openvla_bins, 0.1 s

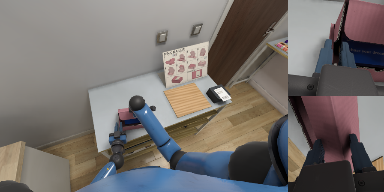R -43 102 818, -5 30 95, -14 -95 30, 46. L -158 182 811, -10 -63 77, 99 -9 6, 16. Base. Head -8 56. Camera 887, 0 -56 -83

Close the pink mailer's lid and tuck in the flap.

129 130 128 131 127 128 123 127 127 125 118 133 126 43 128 128 128 128 128
